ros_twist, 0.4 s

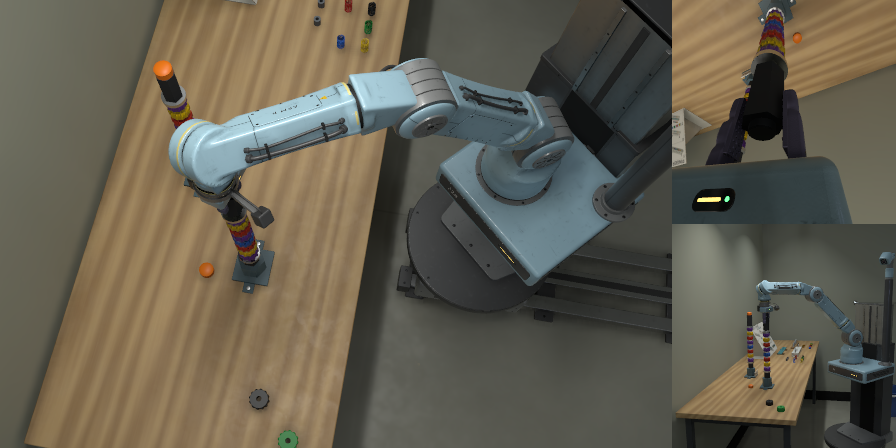R 645 -178 1128, 1 0 -100, 87 49 1, 36. Base. Camera 760 268 2211, -21 -27 -94, -80 60 1

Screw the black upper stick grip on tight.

twist: {linear: {x: 0.003, y: -0.012, z: 0.000}, angular: {x: 0.00, y: 0.00, z: -0.61}}
gripper: {position: 0.024}
cmd_vel: {linear: {x: 0.000, y: 0.000}, angular: {z: 0.000}}
